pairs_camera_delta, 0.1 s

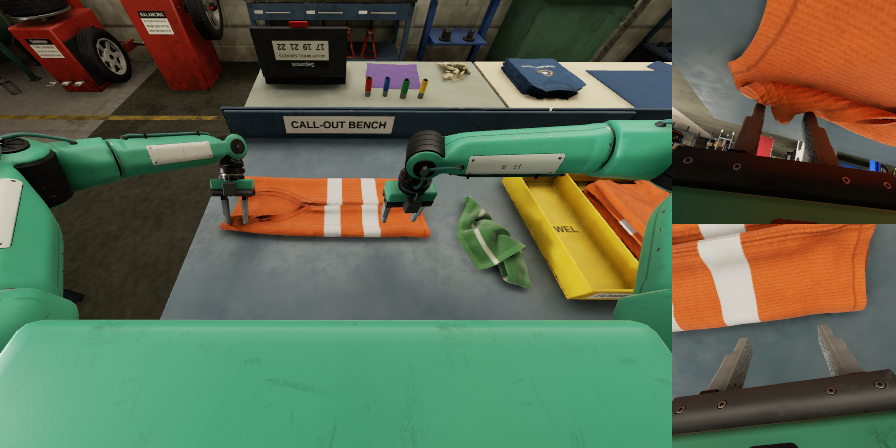R 171 -19 609, -1 55 83, 100 -3 4, 70. L -300 -13 677, -1 97 23, 99 -2 13, 40. Base. Head 0 56. Camera 1399, 0 -56 -83

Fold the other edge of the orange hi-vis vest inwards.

R: position x=+0 y=+0 z=+0 | L: position x=+0 y=-2 z=-3 rotation rx=+2.4 ry=+0.4 rz=-0.3 | base forward=+0 left=+0 turn_left=+0.0
